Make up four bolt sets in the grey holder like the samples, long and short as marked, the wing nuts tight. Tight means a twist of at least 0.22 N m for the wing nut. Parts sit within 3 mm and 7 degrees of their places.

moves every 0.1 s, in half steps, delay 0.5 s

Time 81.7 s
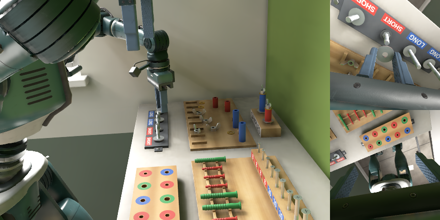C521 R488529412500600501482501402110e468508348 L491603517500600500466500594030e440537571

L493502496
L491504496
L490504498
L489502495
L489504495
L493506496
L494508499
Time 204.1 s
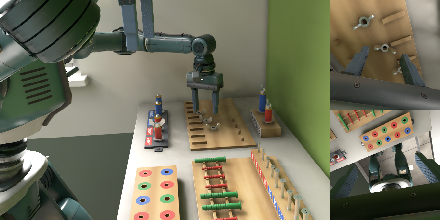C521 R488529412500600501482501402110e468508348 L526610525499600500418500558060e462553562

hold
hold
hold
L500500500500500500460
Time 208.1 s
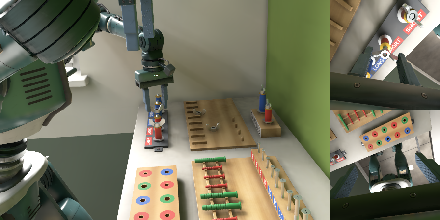C521 R488529412500600501482501402110e468508348 L487602516499600500408499461047e438533571

L500500500
hold
hold
hold
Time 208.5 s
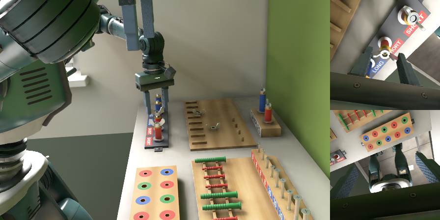C521 R488529412500600501482501402110e468508348 L487604516500600500408499461047e438534571

hold
hold
L500500500500546500500
L500500500502592500500
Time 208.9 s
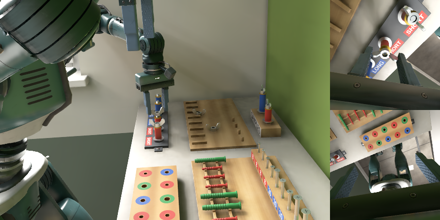C521 R488529412500600501482501402110e468508348 L487604515500600500408499461047e438534571

L500500500502612500500
L500502500500614500500
L500502502500614500500
L500500502500614500500
L500500500500612500500
L500500500500614500500
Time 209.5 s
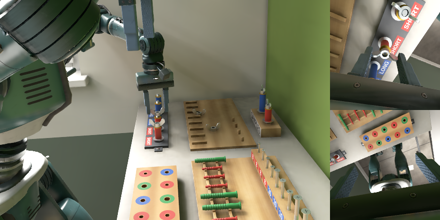C521 R488529412500600501482501402110e468508348 L487604515500600500400500503047e439534571

L500502500500614500500
L500502500500614500500
L500500500500614500500
L500500500500614500500
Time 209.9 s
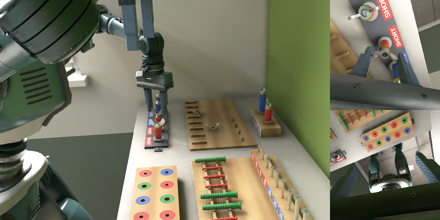C521 R488529412500600501482501402110e468508348 L487604516500600500435500576047e438533571

L500500500500614500500
L500500500500614500500
L500500500500614500500
L500500500500612500500
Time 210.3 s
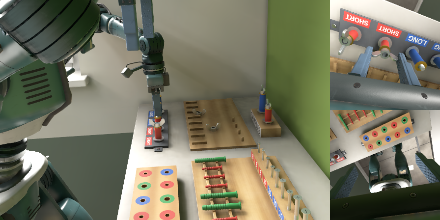C521 R488529412500600501482501402110e468508348 L487604516500600500512500599047e438533571

L500502500500614500500e500510502
L500502500500614500500
L500500500500614500500
L500500500500614500500
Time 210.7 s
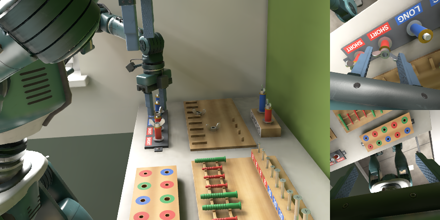C521 R488529412500600501482501402110e468508348 L487604516500600500582500558047e439533571

L500500500500614500500
L500500500500614500500
L500502500500614500500
L500502500500614500500
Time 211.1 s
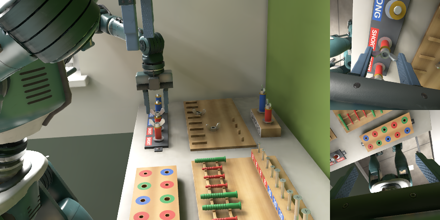C521 R488529412500600501482501402110e468508348 L487604516500600500598500478047e438534571

L500500500500614500500
L500500500500614500500
L500500500500614500500
L500500500500606500500
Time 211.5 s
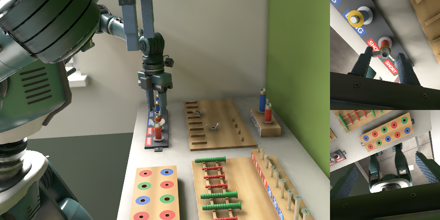C521 R488529412500600501482501402110e468508348 L487604516500600500550500413047e439534571

L500500500500568500500
L500500500500526500500
hold
hold
